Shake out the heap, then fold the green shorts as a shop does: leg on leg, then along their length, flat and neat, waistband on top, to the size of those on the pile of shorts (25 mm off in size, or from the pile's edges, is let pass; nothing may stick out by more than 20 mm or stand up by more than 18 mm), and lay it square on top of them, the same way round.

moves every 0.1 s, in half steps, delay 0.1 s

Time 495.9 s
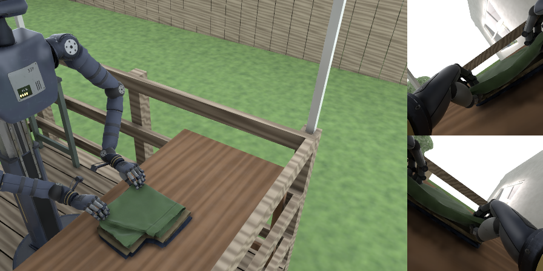C536 R404791511568568473562427471007t517541620i521562624m504564623r488564622l472565609e288737514 L429791551553568450449573545020t516469623i521435625m504432625r488436622l472434609e397721645

Rt500507498 Lt502481494i500510497m500506498
Rt500508498i500492498m500497500r500497500l501498500 Lt501487495i500508498m500505499r500503500l500503500
Rt500510497i500490498m500496499 L498500499t500490496i499508498m500504499r500503500l500503500
R500500500l500498500 Lt500490496r500503500
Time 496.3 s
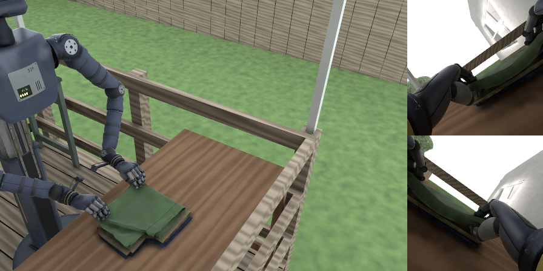C536 R404791511568568473562427471006t517541621i521562624m504563624r488561622l473563609e288737514 L429791551553568449449573545006t517459621i521439624m504437624r488438622l472437609e397721645

Rt501511496i499489497m500496499r500497499l500498500 Lt500489496i499510497m500504499r500503500l501502500
R497500501t501512495m500496499l500497500 L499500502l501502500
R497500501i500489496m500496499 Lt501488495m500504499r500503499
Rt501513495m500496499r500498500 L498500499t501487495i500510497l500502500
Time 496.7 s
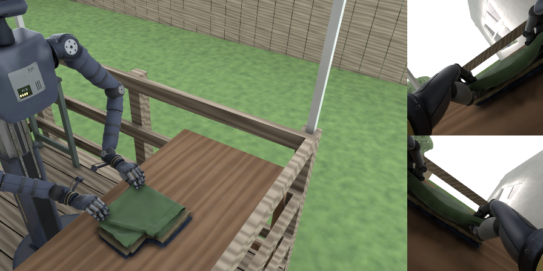C536 R403791511568568473562427471005t517541621i520561625m504562624r487560622l472560609e288737514 L429791551553568449449573545005t516459621i520440624m504439624r488440622l473440609e397721645

R500500500 L498500499m500504499
Ri499488497r500497500 Li500511497r500502500
Rt500514495m500496499l500499500 Lt501486495m500504499r500503500l500501500
Ri499487496
Rt500515494m500495498r500497499l500498500 Li500512496m500505498l500501500
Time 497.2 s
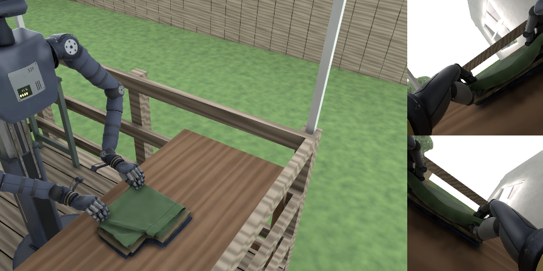C536 R403792511568568473562427471005t517541622i520561626m504561625r487558622l472558609e288737514 L429791551553568449449573545004t517459622i521440625m504440625r487442622l472442609e396722645

Ri500487495 Lt501485494r500503499l500501500
Rt501516494m501495498 Ll500501500
Li499512496l500501500
hold
Ri499486495m500495498
R500496500m500494498r501497499 L500496500
R501490498l500499500 L503490499t501484494
R504484497502500501500e493500510 L505484498501500503500
R505480496503500504500 L505480498503500504500m501505498r501503499
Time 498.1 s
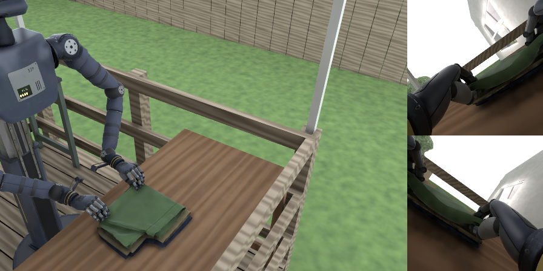C536 R404790511568569473562427471005t517541623i520561626m504560625r488557622l472557609e287737514 L429790551553568449448573545004t517459622i521440625m504440624r487443622l472443609e397721646

R505480496502500505500 L505480498503500504500i499513495l500501500
R506478497 L506478497503500504500
R506474497503500504500 L509476496503500504500t500484493
R507472495502500505500 L510472494504498505500m500505498
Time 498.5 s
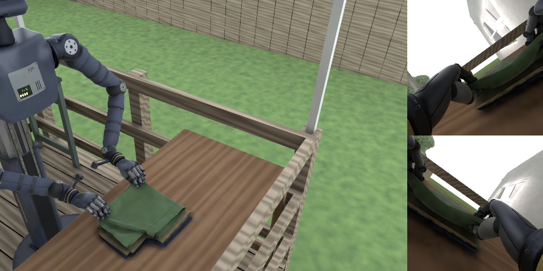C536 R405786510566571474564430470004t517541623i520561626m504560625r488556622l472556609e285736517 L431786550550571451446570547004t517459623i521440625m504440624r488443622l472444609e399719648

R509472496502500505500e495500509 L508472493504500505500
R510470494503500504500i500485495e499500497 L509470496504500505500
R511470492502500505500e500500491 L513470493503500504500
R512468490502500505500t500516493e505500487 L514468491503500504500e519484503
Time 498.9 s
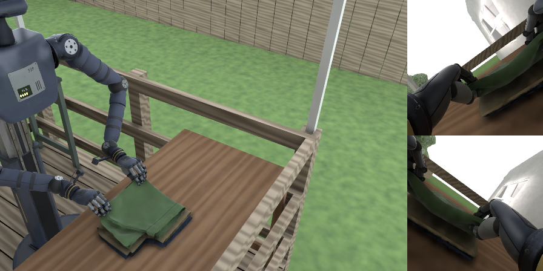C536 R407781509563574475567433469004t517541623i520561626m504560625r488556622l472556609e285736518 L433781549548574453444567549004t517459623i521440625m504441625r488443622l472444609e401716650

R514466491502500505500r500497500e506500480 L514468491504500505500
R514466490502500505500t500517493e509500473 L514466491504500505500
R516466490502500505500e514498464 L516466490504500505500
R517464489503502506500r500498499e519498460 L517464489504500505500
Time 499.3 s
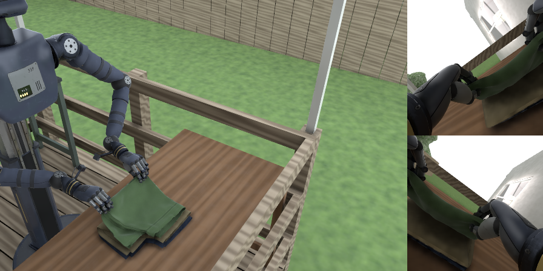C536 R410774507559577477570436468005t517541623i521561626m504560625r488556623l472556609e287736512 L436774547546577456442564551004t517459623i521440625m504441625r488443622l472444609e405712651

R518464487503500506500e519498467 L518464487504500505500
R519464485503500506500e518498473 L520464488504500505500
R521462486502500505500e522498475 L523462487504500505500m500505498
R521462486502500505500e526498473 L521462486503500506500
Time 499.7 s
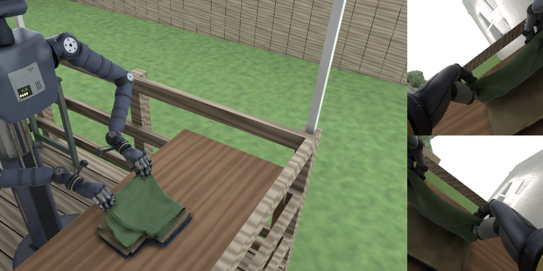C536 R414767504556580478573440466004t517541623i521561626m504560625r487555622l472556609e291736505 L440767545543580458439560553004t517459623i521440625m504441625r488444622l472444609e409708651

R522462484503500506500 L522462484503500506500
R524462485503500506500 L524462483504500505500r500503500
R526462484503500506500 L524462483506500505500
R524464483503500506500 L524462483504500505500
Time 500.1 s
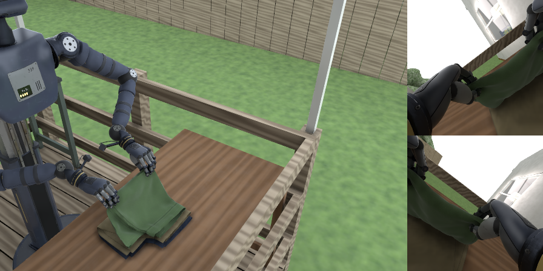C536 R419759501552583480576445465004t517540623i521561626m504560625r487555622l472556609e298735499 L445760541539583461437555555004t517459623i521440625m504441625r488444622l472444609e414705650

R525462482502500505500m500495498 L526462484504500505500
R527462483502500505500 L527462483504500505500
R528462481502500505500 L528462481503500504500
R529464479502500505500l500499500 L530464482503500504500m500505498
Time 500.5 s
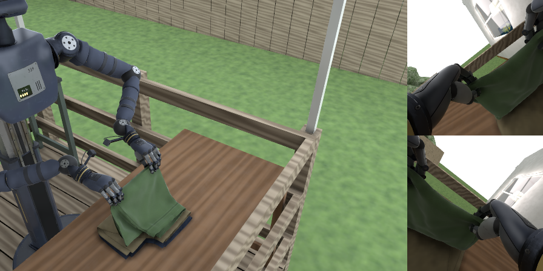C536 R425752497548586482578449464004t517540623i520560626m504559625r487555622l472556609e306733494 L451752538536586464435551556004t517459623i521440625m504441625r488445623l472444609e419701647

R531464480502500505500 L531464480504500505500
R531464480502500505500 L531464480504500505500e527474478
R531466480503500506500 L531466480504500505500i499514496
R532466478 L533468481505500503500
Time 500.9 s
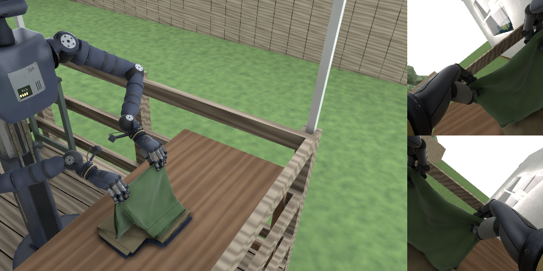C536 R432745493544588483580453463004t517540623i520560626m504559625r487555622l472555609e315730490 L458745533533588466433547558004t517459623i521440625m504441625r488445623l472444609e424696643

R532468478503500504500 L533468479503500504500t500483493
R531470480502500505500e542478479 L532468478503500504500i499514495m501506498r500502499l500501500
R531470480502500505500 L532470478504500505500t501482493
R532472478502502505500 L532472478t501481492
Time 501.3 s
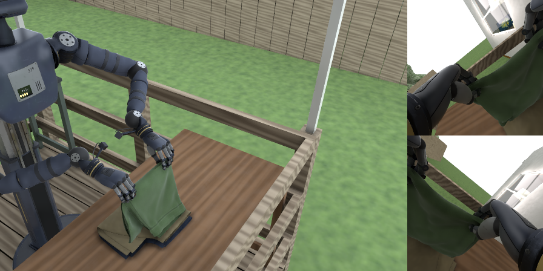C536 R439739489541590485582456463004t517540623i520560626m504559625r487555622l472555609e324726486 L465739528530590469432543559004t517460623i521441626m504442625r487445622l472444609e428691637

R532472478503500504500 L533472481503500504500r500503499l500501500
R531472480503500504500 L533472481503500504500i499514495
R533474481503500504500e537468476 L533472481504500502500
R533474479502500505500e536460465 L531474480504500502500
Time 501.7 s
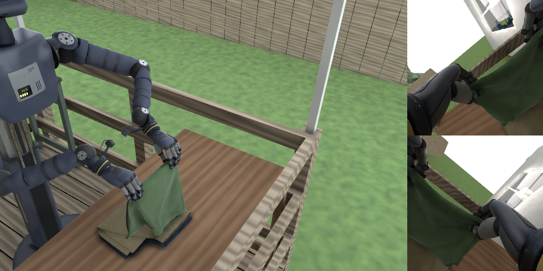C536 R446734484538592487583460461004t517540623i520560626m504559625r487555622l472555609e332720483 L472734524528592471431540560004t517460623i521441626m505442625r487446622l472445609e432687632

R531476475e534464475 L532476478503500504500
R530478477501500503500 L532480478503500504500
R530482482503500504500 L531480480504500502500
R530484482 L529484483504500502500
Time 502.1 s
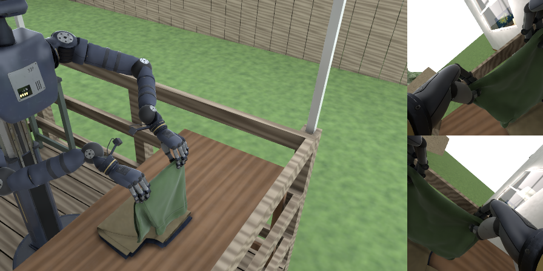C536 R453729479535593488584463461004t517540623i520560626m504559625r487555622l472555609e339713479 L479730519525593473430537561004t517460623i521441626m505442625r487446622l472446609e434683626

R528486481501500503500 L529486483e510482472
R525488482501500503500 L527490483501498503500
R525492482501500503500 L525492482
R525494482501500503500i500485495 L524494483502500501500
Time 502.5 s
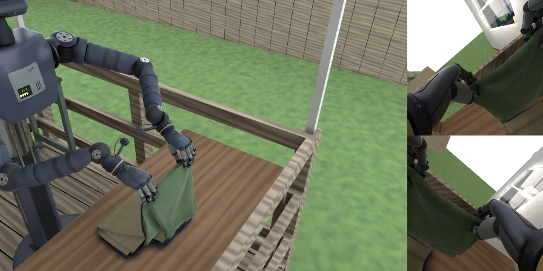C536 R459728475533594489585465461004t517540623i520560626m504559625r487555622l472555609e345709479 L486728515523594474429535561004t517460623i521441626m505442625r487446622l472446609e436680620

R524494483 L526494484502500501500
R523494487m500495498 L524494485502500501500
R521494486501500503500 L521496486502500501500
R519494485r500498499 L520494488502500501500
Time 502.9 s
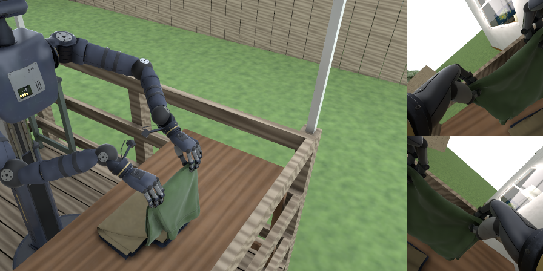C536 R465727472532594490586467461004t518540623i522560626m504559625r487555622l472555609e350705480 L491728512522594476429533562004t517460623i521441626m505442625r487446622l472446609e437679614

R518494487t500519492m501495498 L520494488
R517498489 L517494489
R517496489 L516494490502500501500
R514496490 L514496490
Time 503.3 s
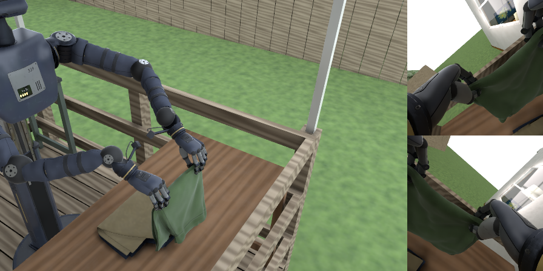C536 R469727469531595490586468460004t518540623i522560626m504559625r487555622l472555609e354701481 L495727509522595476428532562004t517460623i521441626m505442625r487446622l472446609e437677609

R513496493501500503500 L514496491
R506496497
hold
hold
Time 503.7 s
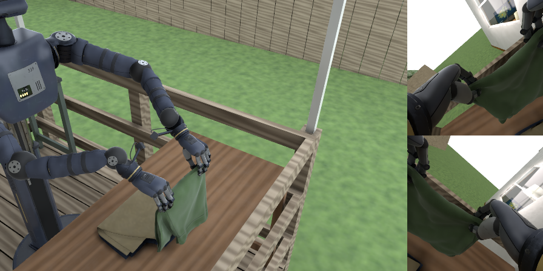C536 R472727467529595491587469460004t518540623i522560626m504559625r487555622l472555609e356699481 L498727507521595477428531562004t517460623i521441626m505442625r487446622l472446609e437677607

hold
R498496499
hold
R498496499
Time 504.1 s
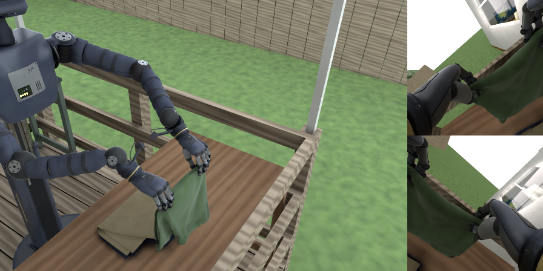C536 R471727467530595490586469460004t518540623i522560626m504559625r487555622l472555609e356699481 L498727508521595477428531562004t517460623i521441626m505442625r487446622l472446609e437677607

L500496500
R498496499
R498496499
hold
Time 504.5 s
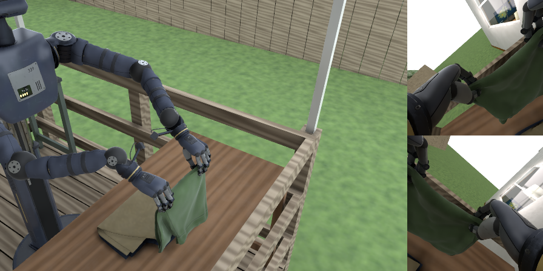C536 R471727467530595490586469460004t518540623i522560626m504559625r487555622l472555609e356699481 L498727508521595477428531562004t517460623i521441626m505442625r487446622l472446609e437677607

hold
hold
hold
hold
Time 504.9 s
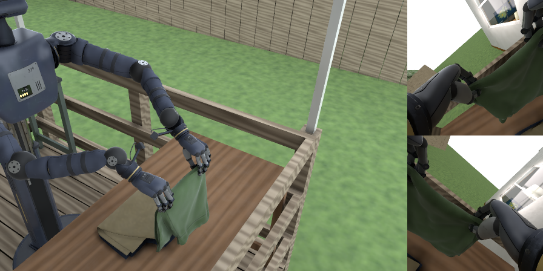C536 R471727467530595490586469460004t518540623i522560626m504559625r487555622l472555609e356699481 L498727507521595477428531562004t517460623i521441626m505442625r487446622l472446609e437677607

hold
hold
hold
hold
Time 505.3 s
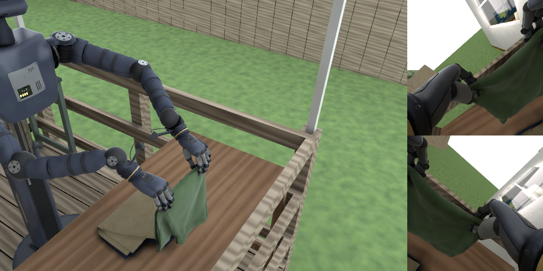C536 R471727467530595490586469460004t518540623i522560626m504559625r487555622l472555609e356699481 L498727507521595477428531562004t517460623i521441626m505442625r487446622l472446609e437677607

hold
hold
hold
hold
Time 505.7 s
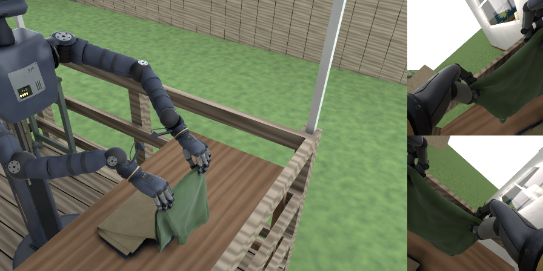C536 R471727467530595490586469460004t518540623i522560626m504559625r487555622l472555609e356699481 L498727507521595477428531562004t517460623i521441626m505442625r487446622l472446609e437677607

hold
hold
hold
hold
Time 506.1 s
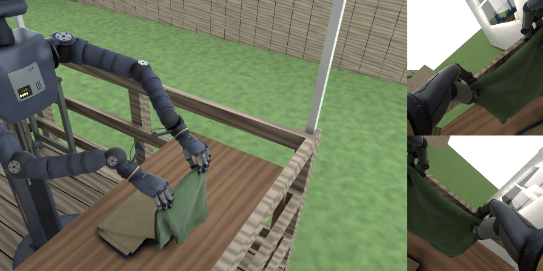C536 R471727467530595490586469460004t518540623i522560626m504559625r487555622l472555609e356699481 L498727507521595477428531562004t517460623i521441626m505442625r487446622l472446609e437677607

hold
hold
hold
R497502501 L497504501
